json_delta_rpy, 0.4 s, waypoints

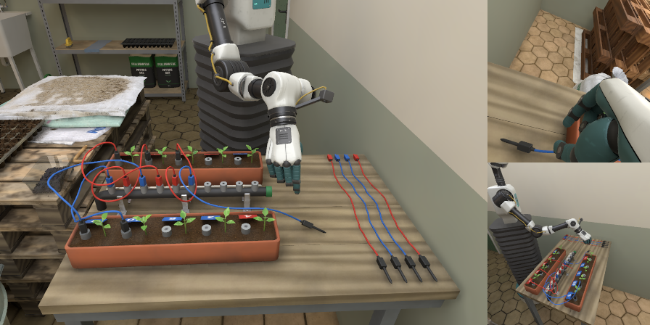R 616 -373 145, 18 15 -97, 65 -76 1, 9, tips 15 29 125, 15 64 126, 6 43 74, -10 40 66, -22 39 60. Base. Camera 1002 -859 586, -65 54 -53, 64 77 1

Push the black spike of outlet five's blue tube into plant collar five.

{"arm": {"position": {"x": 22.7, "y": 25.1, "z": -116.4}, "rotation": {"roll": 5.0, "pitch": 3.8, "yaw": -2.1}, "thumb": {"thumb_x": 0.0, "thumb_y": -0.3, "thumb_z": -0.2}, "index": {"index_x": -0.1, "index_y": 0.6, "index_z": -0.2}, "middle": {"middle_x": 0.0, "middle_y": 0.0, "middle_z": 0.3}, "ring": {"ring_x": -0.1, "ring_y": 0.0, "ring_z": -0.3}, "little": {"little_x": 0.5, "little_y": 0.5, "little_z": -0.3}}, "base": {"forward": 0.1, "left": 0.2, "turn_left": 0.0}}
